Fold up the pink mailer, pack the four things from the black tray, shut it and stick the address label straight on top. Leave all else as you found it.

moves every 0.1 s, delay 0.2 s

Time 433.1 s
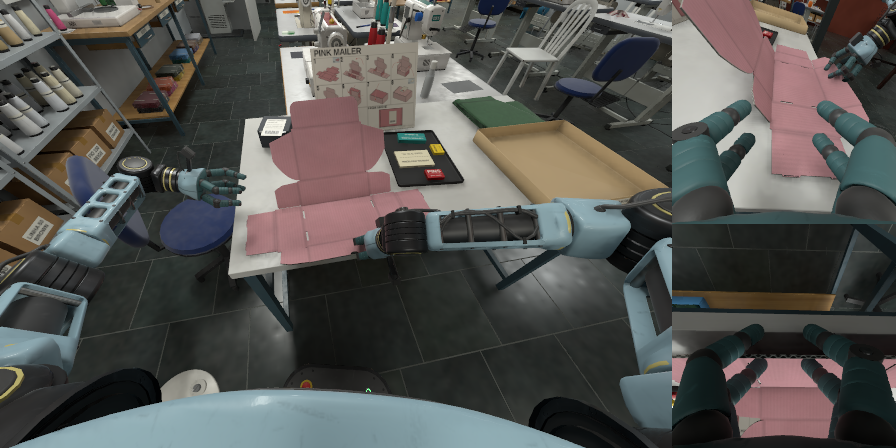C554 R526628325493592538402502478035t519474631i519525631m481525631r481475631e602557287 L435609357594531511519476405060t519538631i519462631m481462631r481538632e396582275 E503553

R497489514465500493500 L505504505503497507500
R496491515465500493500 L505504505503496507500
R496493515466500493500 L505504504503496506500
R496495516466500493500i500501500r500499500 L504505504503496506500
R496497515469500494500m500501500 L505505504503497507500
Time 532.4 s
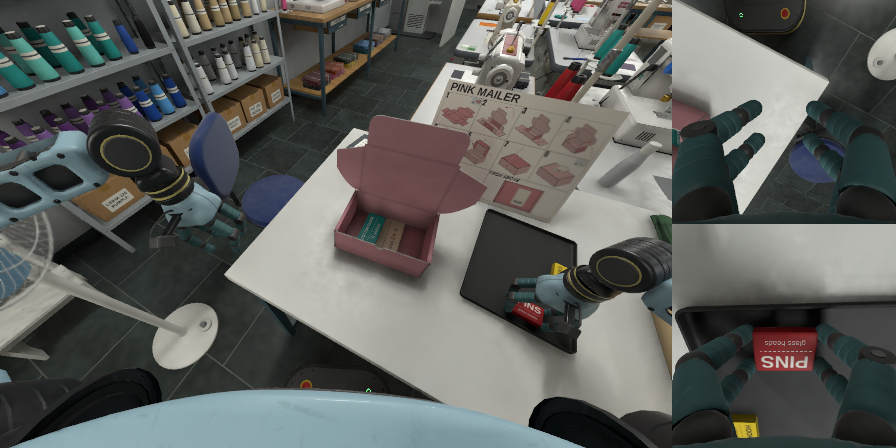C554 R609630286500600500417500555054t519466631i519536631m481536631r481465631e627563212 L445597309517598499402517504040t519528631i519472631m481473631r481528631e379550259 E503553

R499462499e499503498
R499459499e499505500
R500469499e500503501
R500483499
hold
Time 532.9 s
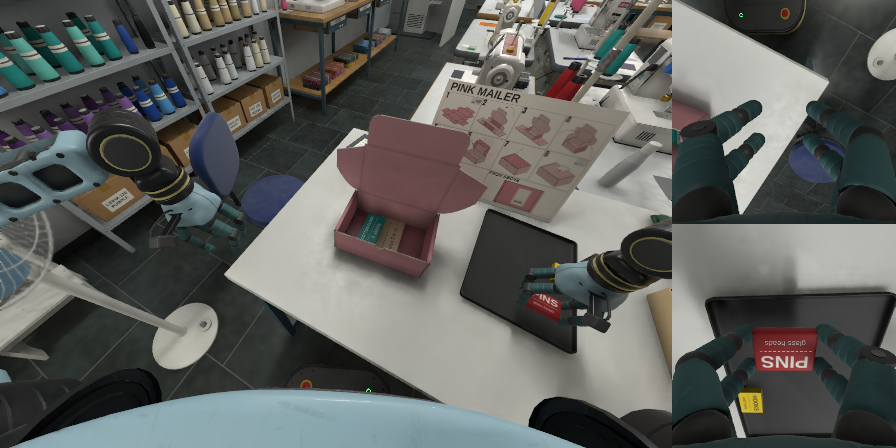C554 R609617286500600500417500555054t519466631i519536631m481536631r481465631e626564211 L445597309517598499402517504040t519528631i519472631m481473631r481528631e379551259 E503553

hold
hold
R478485509502493499500
R456472519503487498500
R438468530504485498500
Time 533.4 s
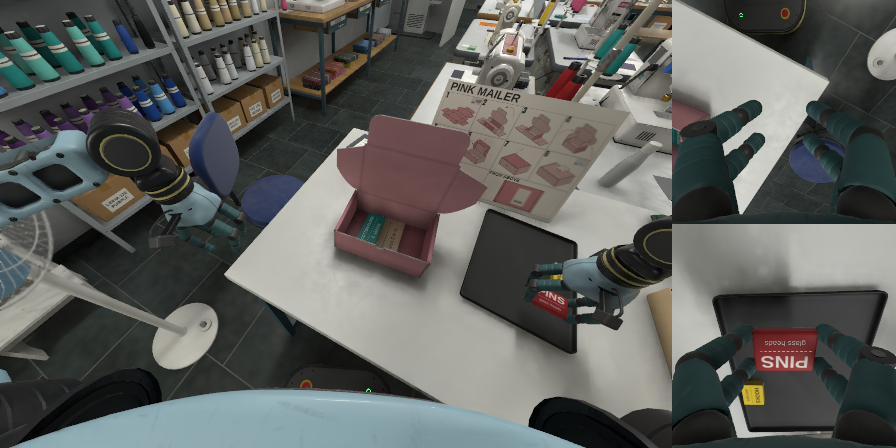C554 R609614286500600500417500555054t519466631i519536631m481536631r481465631e626564212 L445597309517598499402517504040t519528631i519472631m481473631r481528631e379550259 E503553

R432474537503487499500
R430484543502491500500
R431491546e490456588
R431496549e478458589
R432498550501499501500
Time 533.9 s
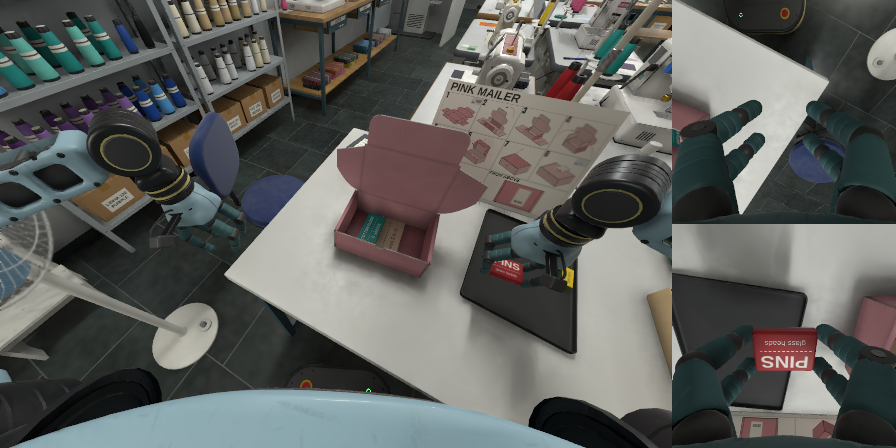C554 R583604300503600504408501540054t519466631i519536631m481536631r481465631e630553234 L445597309517598499402517504040t519528631i519472631m481473631r481528631e379550259 E503553

R432499551
R433501552502499501500
R439508554502499501500
R449520554
R468540545e460514541
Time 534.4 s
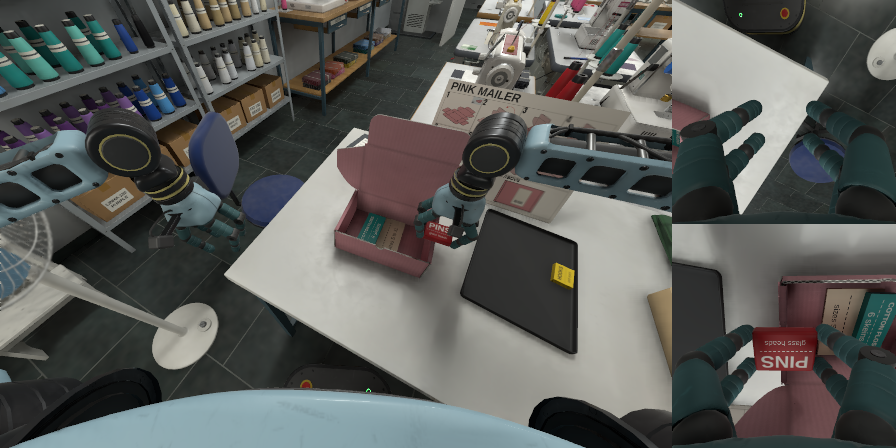C554 R558603319503600503408502538054t519466631i519536631m481536631r481465631e616538270 L445597309517598499402517504040t519528631i519472631m481473631r481528631e379550258 E503553

R487557533e475523526
R499556518e486522515
R503545507
R503529501
R502519499
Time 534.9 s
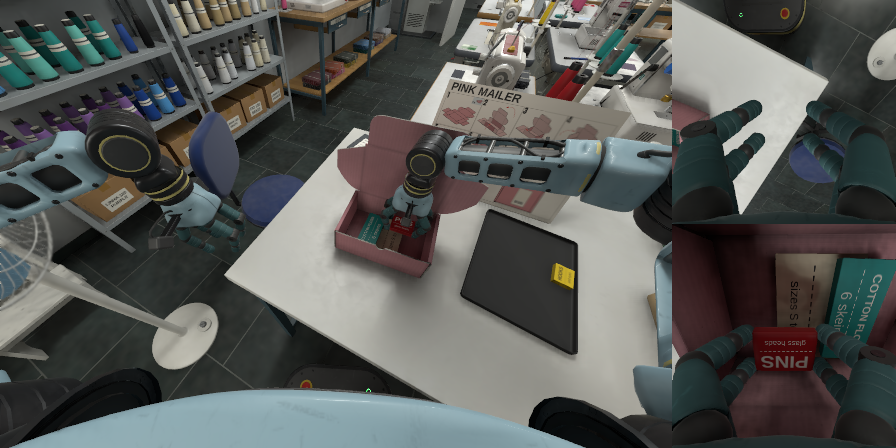C554 R545620336503600503407501538054t519466631i519536631m481536631r481465631e600544287 L445597308517598499402517504040t519528631i519472631m481473631r481528631e379550258 E503553

R501510500
hold
hold
hold
Rt500508499i500487498m500488498r500512498
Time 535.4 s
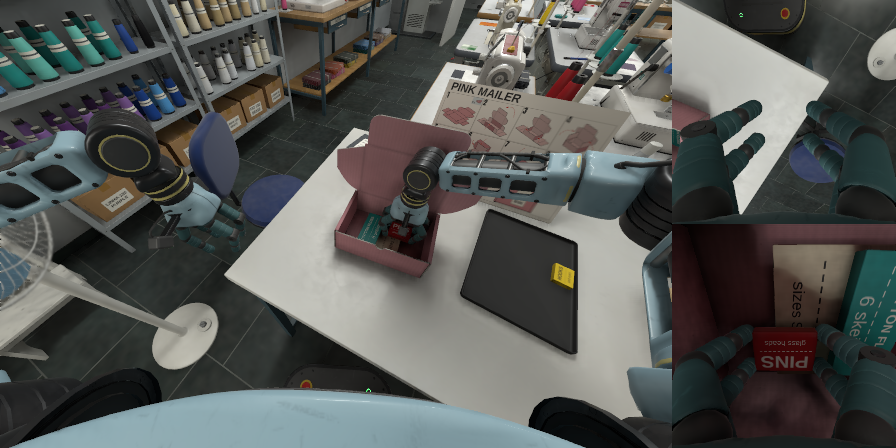C554 R545628337502600505407500538054t519466631i519536631m481536631r481465631e600547288 L445597308518598499402518504040t519528631i519472631m481473631r481528631e379550258 E503553

Rt500499500i500499500m500499500r500499500
Rt500498500i500502500m500502500r500498500
Rt500496500i500504500m500504500r500496500
Rt500492500i500508500m500508500r500493500
Rt500492500i500509500r500493500
Rt500495500i500509500m500504500r500495500
Rt500499500i500507500r500498500
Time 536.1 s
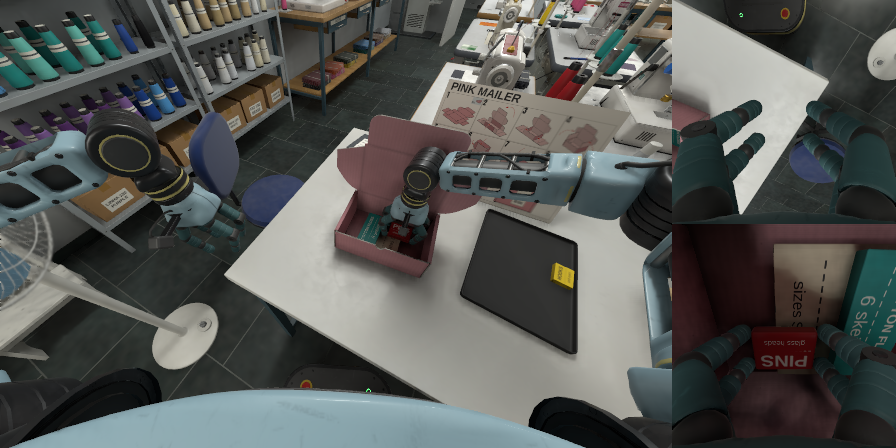C554 R545628337502600505407500538062t519461631i519539631m481539631r481461631e600547288 L445597309518598499402518504040t519528631i519472631m481473631r481528631e379550258 E503553

hold
hold
R500496499i500501500
R500491499i500498500
R500474497i500495500
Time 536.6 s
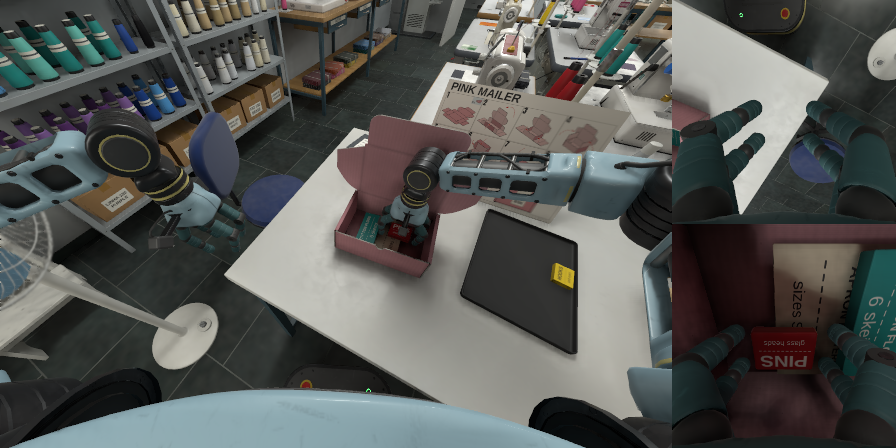C554 R545628337502600505407500538076t519456631i519548631m481543631r481456631e600547288 L445597308518598499402518504040t519528631i519472631m481473631r481528631e379550258 E503553

R499451494
R505438485500498500500e514472484
R518442470500494500500
R537458459499491500500
R556476455499487500500
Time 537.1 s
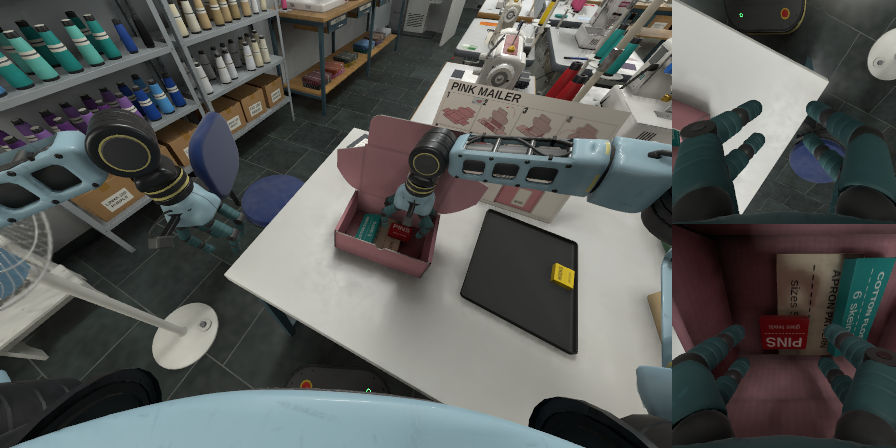C554 R545618336502600505407500538072t519457631i519545631m481543631r481456631e602542285 L445597308518598499402518504040t519528631i519472631m481473631r481528631e379550258 E503553

R569489456498485499500
R575496458498484499500
R577498459498483499500
R577500461498482499500
R579502465498478499500
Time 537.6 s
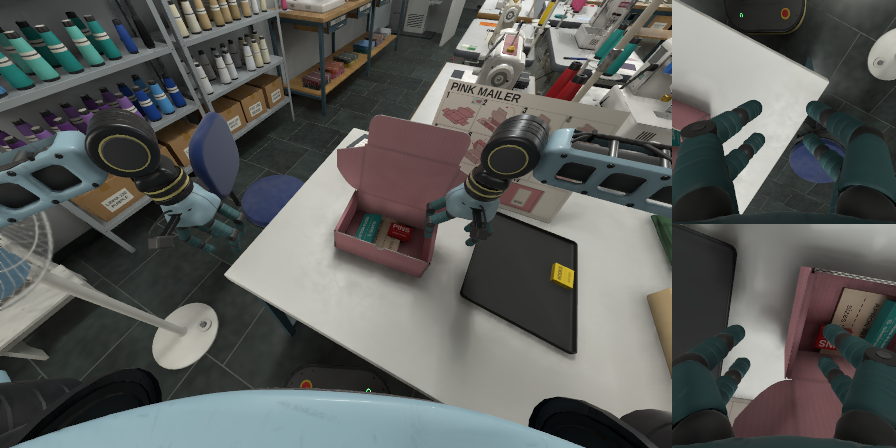C554 R567604319501600506402500520071t519457631i519544631m481543631r481456631e621542262 L445597309518598499402518504040t519528631i519472631m481473631r481528631e379550258 E503553

R581506472498473498500
R581510481497467498500
R579514490497462498500
R576517497497459498500
R573518501498457498500
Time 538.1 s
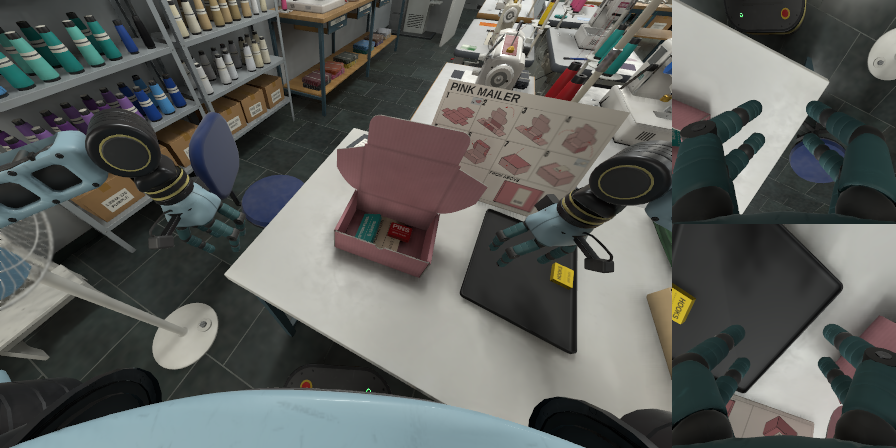C554 R600605307499600504401500486071t519457631i519544631m481543631r481456631e630553234 L445597309518598499402518504040t519528631i519472631m481473631r481528631e379550259 E503553

R571518504499457498500
R570518505499457498500
R558515504499464498500
R536509502
R516504500500490498500
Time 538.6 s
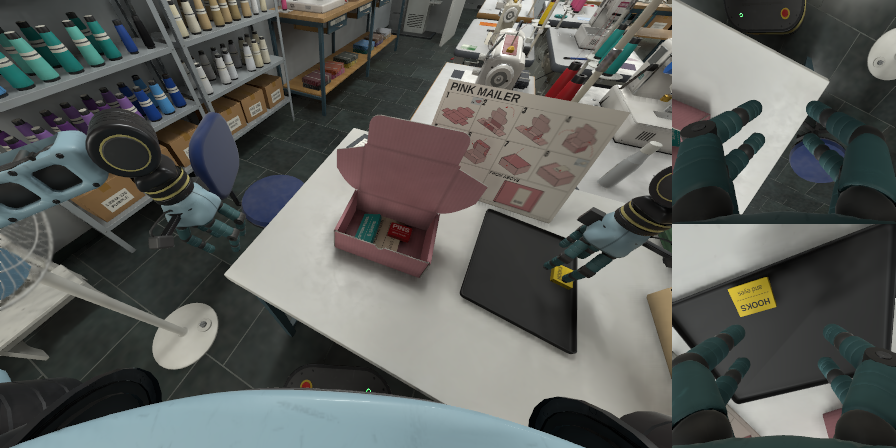C554 R631612308498600501427499431071t519457631i519544631m481543631r481456631e630555231 L445597309517598499402517504040t519528631i519472631m481473631r481528631e379550258 E503553

hold
R501499499
hold
R499501500
R496510501500499500500
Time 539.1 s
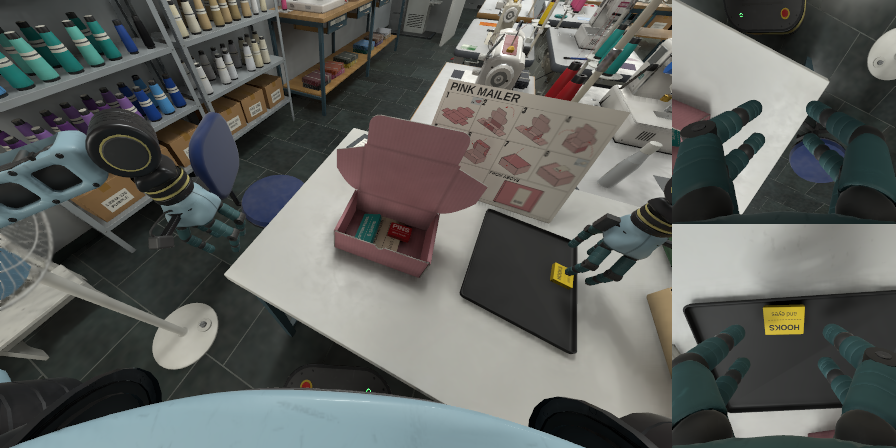C554 R640615308500600500442499419071t519457631i519544631m481543631r481456631e630554233 L445597309517598499402517504040t519528631i519472631m481473631r481528631e379550258 E503553

R492520503
R492528503
R494530502501499500500
R496527500
R498522499
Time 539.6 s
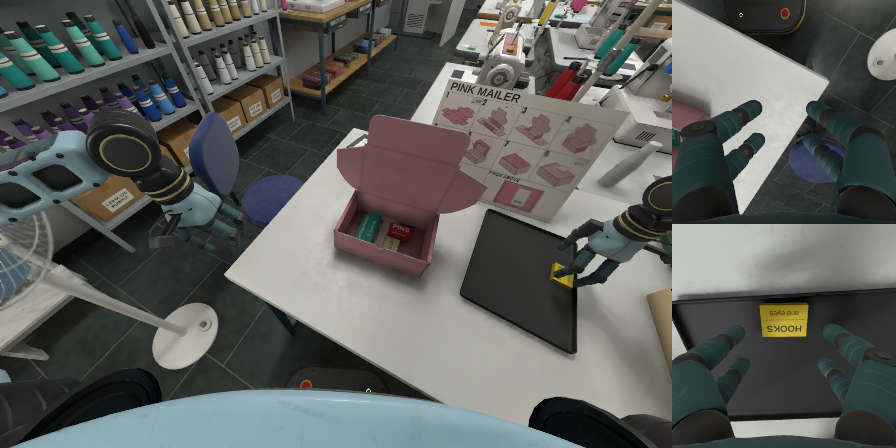C554 R638620310500600499443499418071t519457631i519544631m481543631r481456631e630554235 L445597309517598499402517504040t519528631i519472631m481473631r481528631e379550258 E503553

R499516499
R499512499
R500507499
hold
hold
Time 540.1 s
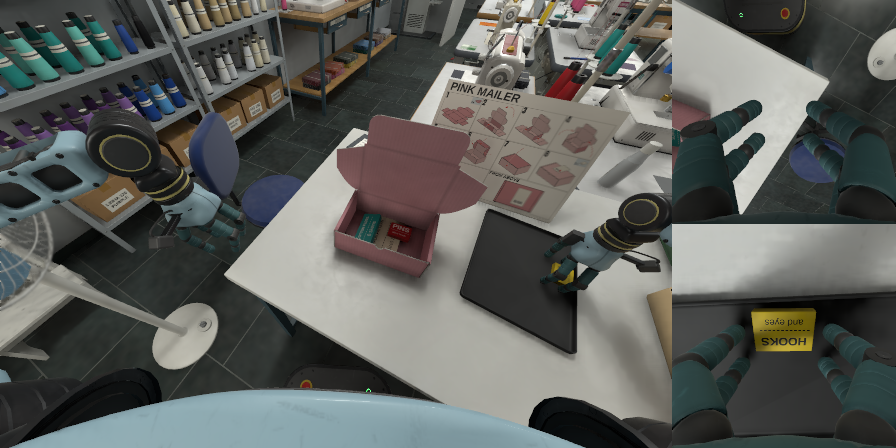C554 R638630310499600500443500418071t519457631i519544631m481543631r481456631e630555236 L445597309517598499402517504040t519528631i519472631m481473631r481528631e379550258 E503553

hold
Rt500506500i500494500m500494500r500506500
Rt500512500i500488500m500488500r500512500
Rt500512500m500488500
Rt500503500i500497500m500498500r500503500
Rt500506499i500489499m500490499r500510499
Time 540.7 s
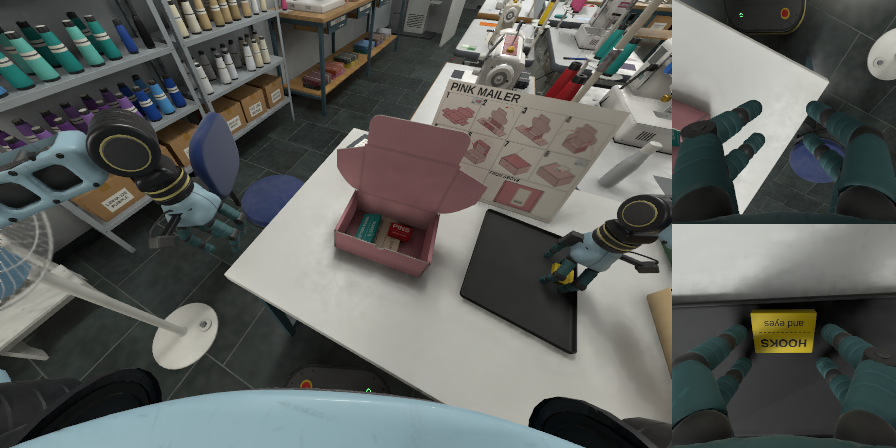C554 R638630310500600500443500418064t519461631i519541631m481539631r481460631e630555236 L445597309517598499402517504040t519528631i519472631m481473631r481528631e379550258 E503553

Rt500512497i500480496m500482496r500518496
Rt500517496i500474494m500476494r500524494
Rt500515497
Rt500517497i500473494m500487496r500513496
Rt500513499i500479496m500499501r500501501
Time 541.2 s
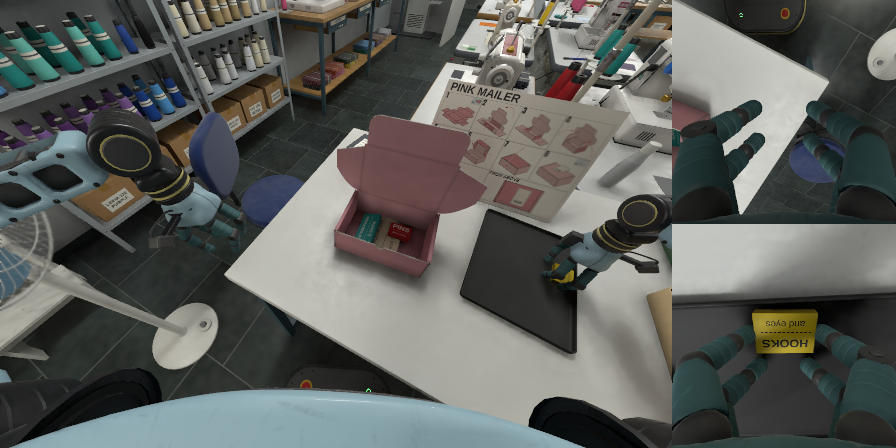C554 R638630310500600500443500418049t519469630i519534631m481520629r481479629e630555236 L445597309517598499402517504040t519528631i519472631m481473631r481528631e379550259 E503553

Rt500509499i500483497m500506503r500493503
Rt500507499i500487498m500511504r500489504
Rt500505500i500489499m500511503r500489503
R500496499t500504500i500491499m500510502r500491502
R499491499t500504500i500492500m500507502r500493502
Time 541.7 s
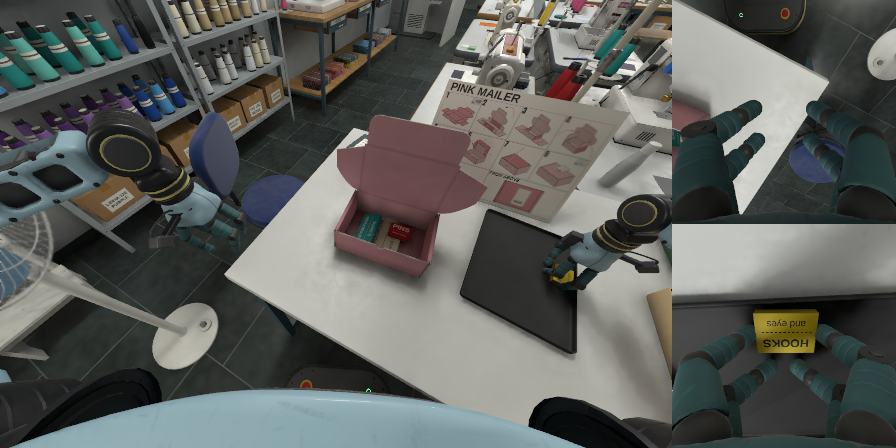C554 R638630310500600500443500418049t519469631i519534631m481515628r481484628e630555236 L445597309517598499402517504040t519528631i519472631m481473631r481528631e379550259 E503553

R499481499500500500500m500505501r500495501
R499471499t500507499i500488499m500499500r500501500
R499461500t500509498i500485497m500494498r500505498
R499458500t500510498i500483497m500493498r500507498
R500468499i500484497
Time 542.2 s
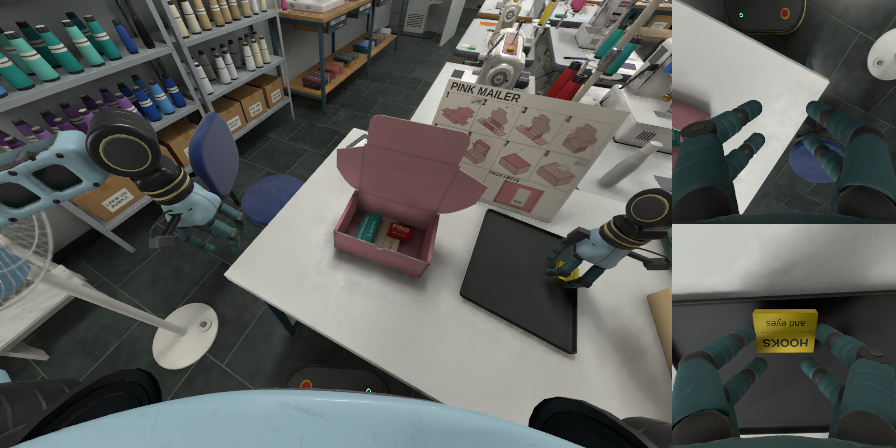C554 R638627310500600500443500418051t519468631i519535631m481525630r481474631e630555235 L445597309517598499402517504040t519528631i519472631m481473631r481528631e378550258 E503553

Rt500509499i500486498m500499500r500502500
Rt500507499i500488498m500502501r500498501
Rt500506499i500490498m500505501r500495501
Rt500505499i500491498m500506501r500494501
Rt500504500i500492499r500494501
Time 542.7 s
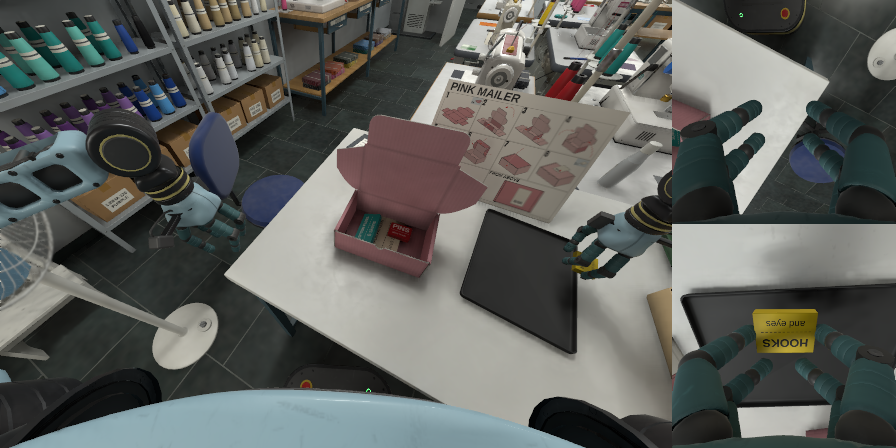C554 R638614310500600500443500418050t519468631i519534631m481519629r481480629e630554233 L445597309517598499402517504040t519528631i519472631m481473631r481528631e379550258 E503553

R492497499500507500500t500506500i500490499m500502501r500498501
R478493499500519500500t500509499i500485498m500495499r500505499
R465489498500531500500t500513497i500481496m500490497r500510497
R458487498500537500500t500512498m500492498r500509498
R455487497500540500500t500510498i500484497m500497499r500503499
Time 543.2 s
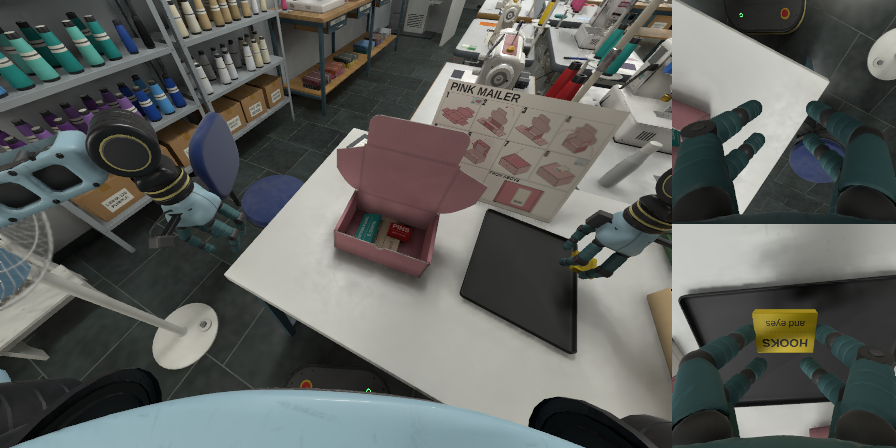C554 R635614310500600500437500422050t519468631i519534631m481524630r481475630e630554233 L445597309517598499402517504040t519528631i519472631m481473631r481528631e378550258 E503553

R455487497500540500500t500507499i500487498m500504501r500496501
R454488498500540500500t500506499i500490499m500507502r500493502
R452487499499540501500t500505499i500491499m500508502r500492502
R445488502500540501500t500504499i500493499r500493501
R437488505500540501500i500492499r500496501
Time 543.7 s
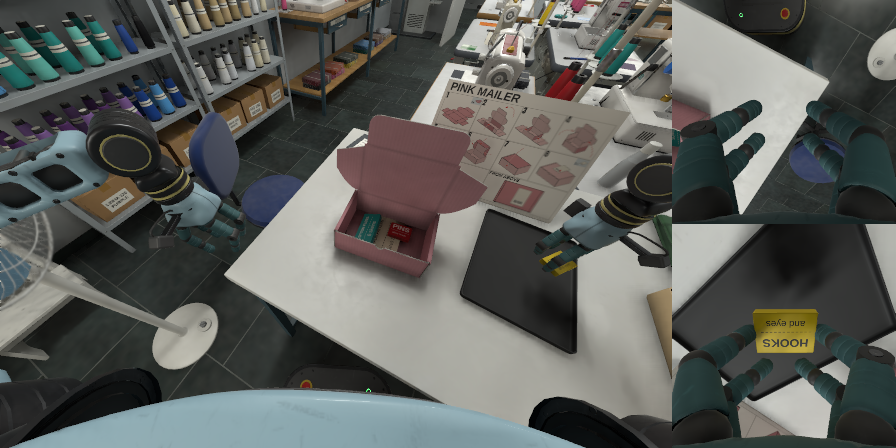C554 R617608309501600501405501468050t519468631i519534631m481520629r481480629e630554233 L445597309517598499402517504040t519528631i519472631m481473631r481528631e379550258 E503553

R429490510500536501500t500508499i500487498m500498499r500502499e494488538
R424492516499528501500t500511498i500482497m500492498r500509498e490484551
R421495522500520501500t500514498i500478496m500488497r500513497e483480561
R420497525500513501500t500513498m500491498r500510498e476479565
R420498528500508501500t500511498i500482496m500497499r500503499
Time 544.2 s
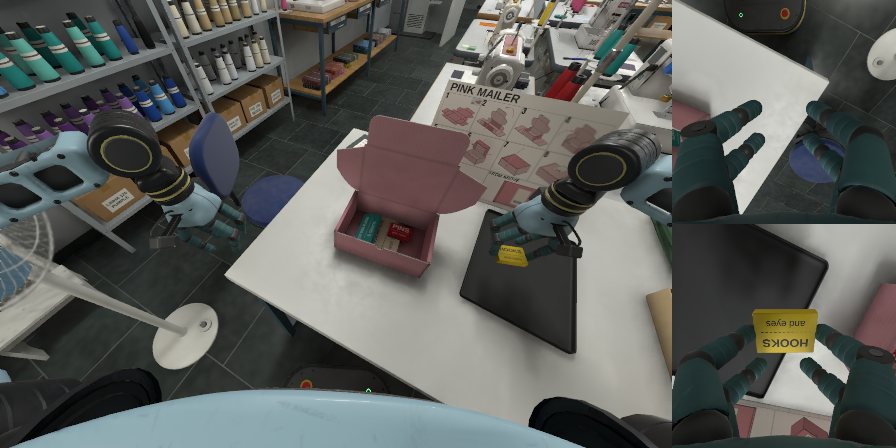C554 R594605311501600500402501517050t519468631i519534631m481524630r481475630e629550246 L445597309517598499402517504040t519528631i519472631m481473631r481528631e379550259 E503553

R420500528500506501500t500508498i500486497m500504501r500495501
R421504527500505501500t500506499i500489498m500508502r500492502
R421512523501505501500t500505499i500491498m500509502r500491502
R435528515t500504500i500492499m500508502r500492502e457505545
R457550503501502502500e471515529
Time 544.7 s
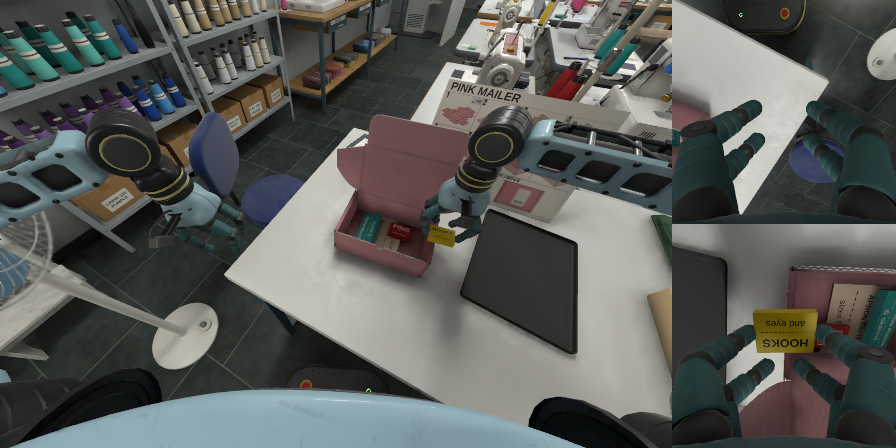C554 R558604323501600499406502535050t519468631i519534631m481518629r481481629e615543273 L445597309517598499402517504040t519528631i519472631m481473631r481528631e379550258 E503553

R479559496t500507499i500487498m500499500r500501500
R493553494t500511498i500483497m500492498r500508498
R499538496t500513497i500480496m500489497r500511497
R500525498t500512498i500481497m500492498r500508498
R500514499t500510499i500484498m500499500r500501500
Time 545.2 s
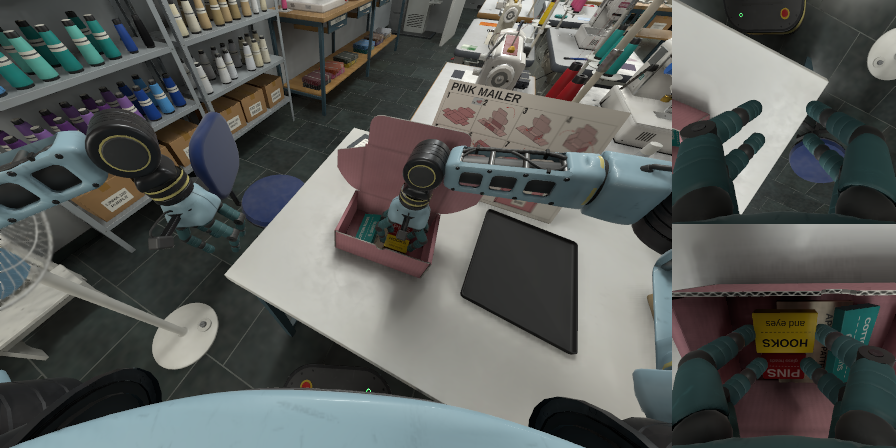C554 R541621326501600499408501538050t519468631i519534631m481523630r481476630e603548286 L445597308517598499402517504040t519528631i519472631m481473631r481528631e379550258 E503553

R500507499501500500500t500507499i500487498m500505501r500495501
Rt500506500i500490499m500507502r500492502
Rt500505500i500491499m500508502r500492502
Rt500504499i500492499m500507501r500493501
Rt500504499i500493499m500505501
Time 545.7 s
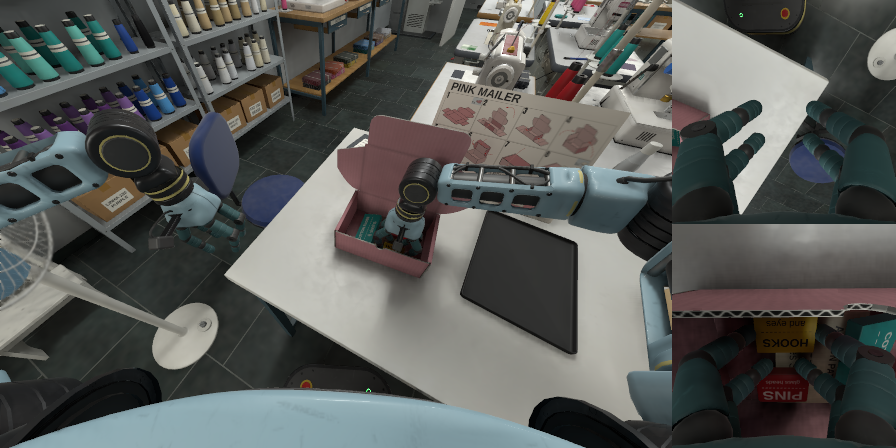C554 R540628325500600500407500538050t519468631i519534631m481520629r481480629e602551286 L445597308518598499402518504040t519528631i519472631m481473631r481528631e379550258 E503553

Ri500494499m500501500r500499500
Rt500501500i500498500m500498500r500502500
Rt500499501i500501500m500498500r500501500
Rt500497500i500503500m500501500r500499500
Rt500495500i500505500m500504500r500495500
Rt500490500i500511500m500515501r500486501
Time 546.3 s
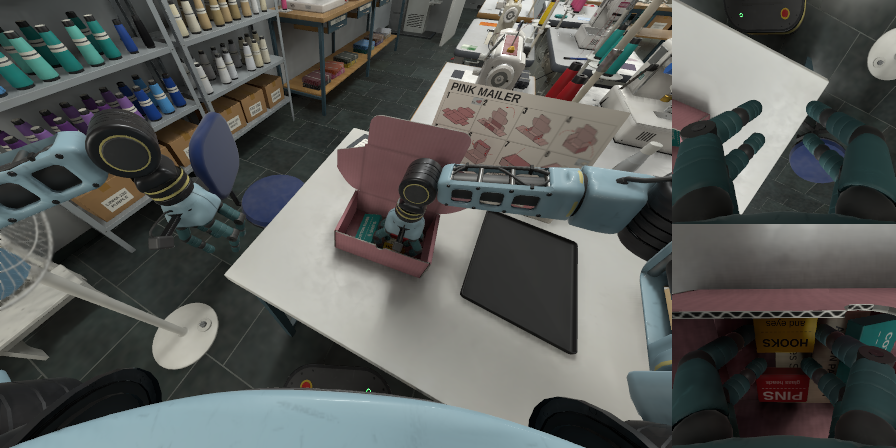C554 R540628325500600500407500538052t519467631i519535631m481524630r481475630e602551286 L445597309518598499402518504040t519528631i519472631m481473631r481528631e379550258 E503553

Rt500494500i500507500m500515501r500486501
Ri500501500
hold
Rm500503500
hold
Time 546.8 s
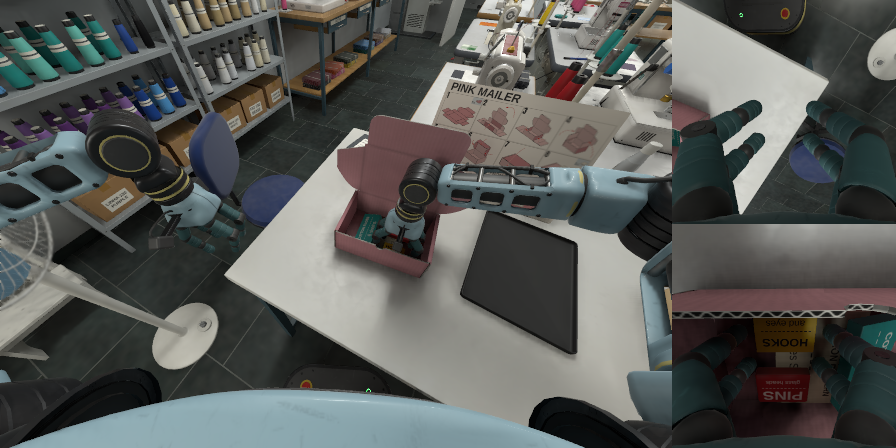C554 R540628325500600500407500538069t519459631i519544631m481538631r481462631e602551286 L445597309518598499402518504040t519528631i519472631m481473631r481528631e379550258 E503553

hold
R500499499
R500494499
R500485499
R501462499
R502440497500498500500e507475492
R510433484500489502500e518473481
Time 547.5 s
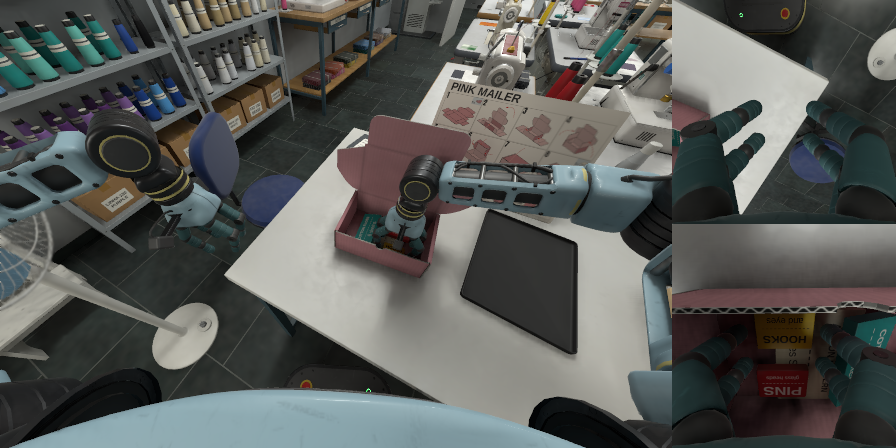C554 R540625325500600500407500538066t519459631i519541631m481540631r481460631e603551286 L445597308518598499402518504040t519528631i519472631m481473631r481528631e379550258 E503553

R520438469499478504500
R531452454499468506500
R537463445498461507500
R539472441498458508500
R540475440498457508500
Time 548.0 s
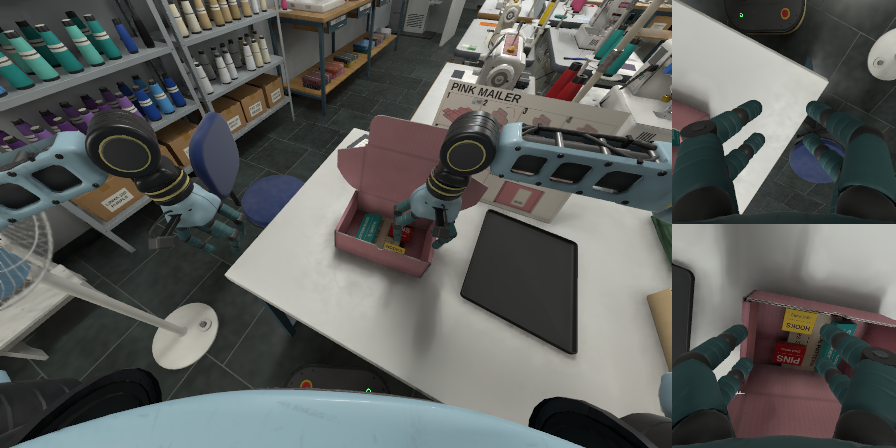C554 R547601315495600500401495513066t519459631i519541631m481541631r481460631e612542276 L445597308518598499402518504040t519528631i519472631m481473631r481528631e379550258 E503553

R540477439498456507500
R537478442498458507500
R526484458498470505500
R514492477
hold
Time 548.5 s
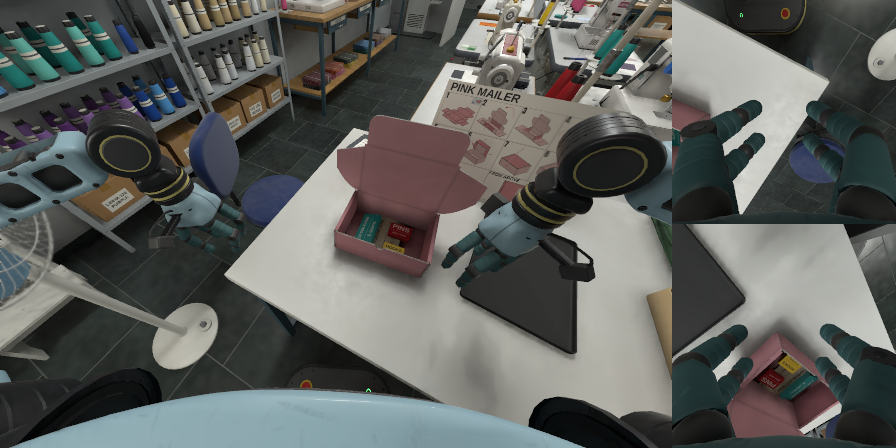C554 R563591292486599494412484454066t519459631i519541631m481541631r481460631e628547249 L445597309518598499402518504040t519528631i519472631m481473631r481528631e379550258 E503553

hold
R500500499499499499500
hold
L500499498
hold
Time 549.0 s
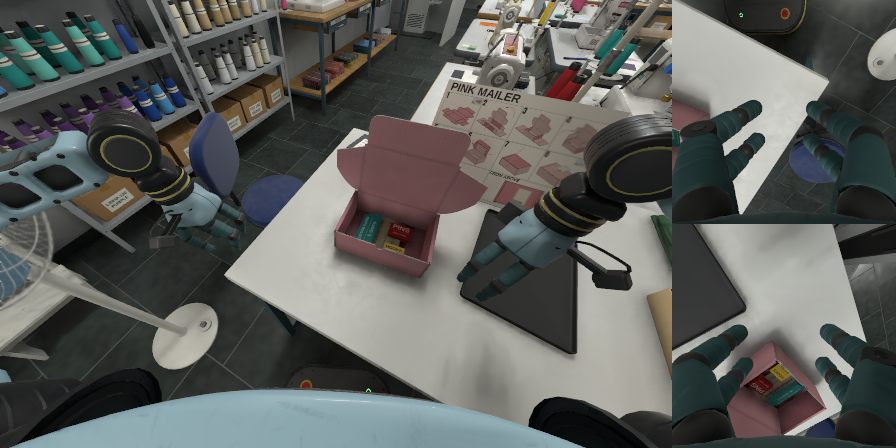C554 R565590288485598491417483447066t519459631i519541631m481541631r481460631e629549242 L445597309517598499402518504040t519528631i519472631m481473631r481528631e379550258 E503553

hold
hold
L500499498
hold
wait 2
B500500499
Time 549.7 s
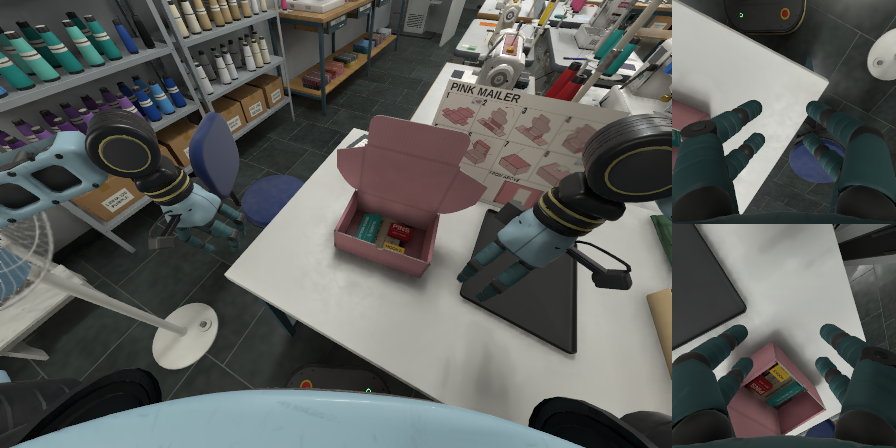C554 R565590288486599490417483447066t519459631i519541631m481541631r481460631e629549243 L445597308517598499402517504040t519528631i519472631m481473631r481528631e379550258 E503553

B499503491
B498508475
B498513458
B497518445
B497521437
B497521434
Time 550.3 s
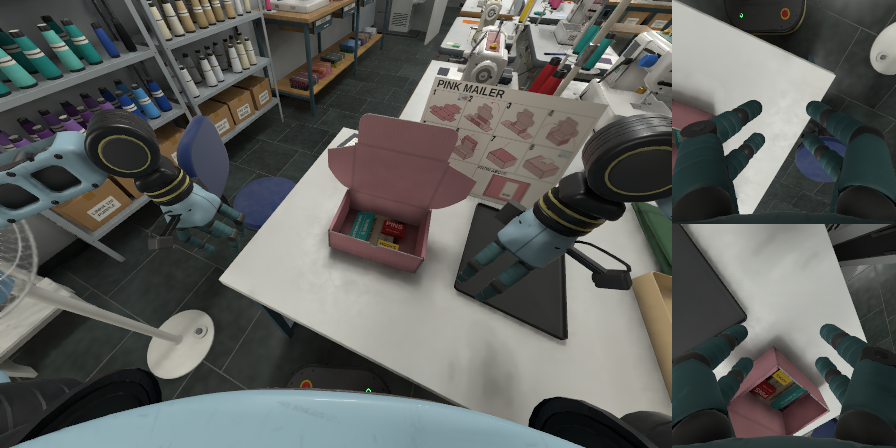C554 R565590288486598490417483447066t519459631i519541631m481541631r481460631e628549240 L445597308517598499402517504040t519528631i519472631m481473631r481528631e378550260 E503553

B497520436
L501500500 B497518444
B497514456
B498509471
hold
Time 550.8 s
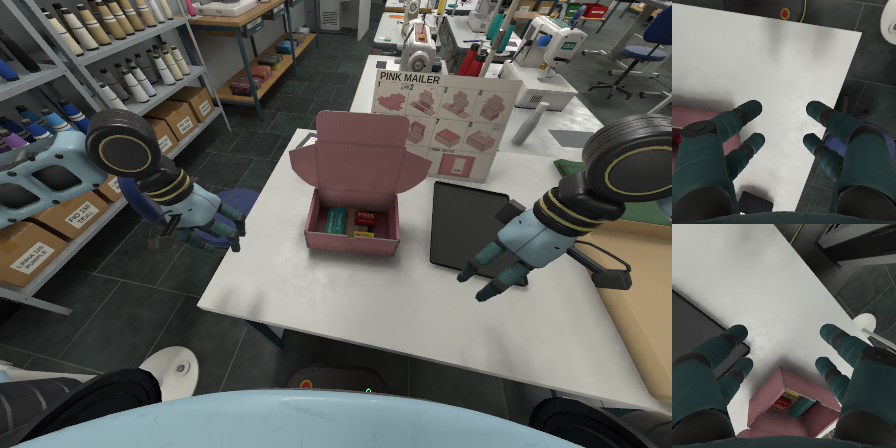C554 R565590288486599491417483447066t519459631i519541631m481541631r481460631e629549240 L445597308518598499402518504040t519528631i519472631m481473631r481528631e379550261 E503553

hold
R501499503501499501500t500501500m500499500r500501500 L504497501501502500500 B500500500
R501495517505494505500t500511500i500489500m500488500r500512500 L515484511505512499500
R500490535509488510500 L528469523511524499500
R501488549512483514500t500512500i500489500m500488500r500512500 L539458532515533498500
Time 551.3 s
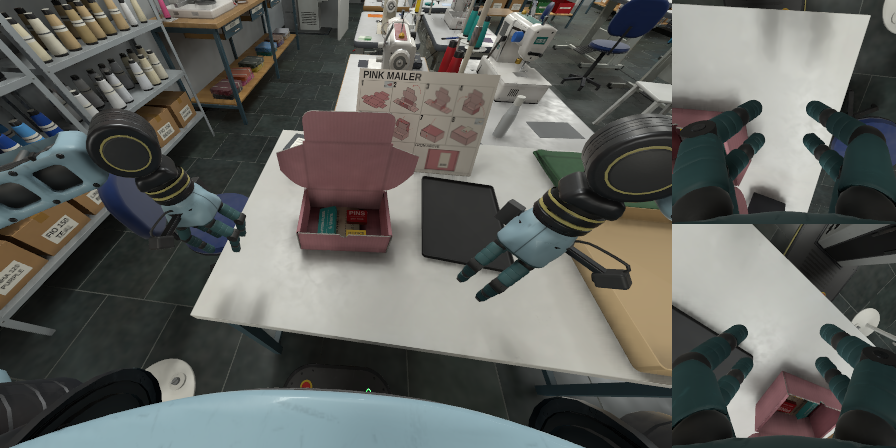C554 R565590288485598491417483447066t519459631i519541631m481541631r481460631e629548243 L445597309517598499402517505040t519528631i519472631m481473631r481528631e379550259 E503553

R502487556514481516500t500512500i500488500m500488500r500512500 L545454537517537498500
R502486557515480517500t500506500i500494500m500495500r500504500 L546452537517538498500
R502486557516480517500t500509497i500485496m500486496r500514496 L546452536517539498500e532481539
R501486557516481516500t500504500i500495500m500495500r500505500 L545452536517539497500e534482536
R501485557516481516500t500509497i500486496m500486496r500514496 L545452536518539497500e535482532
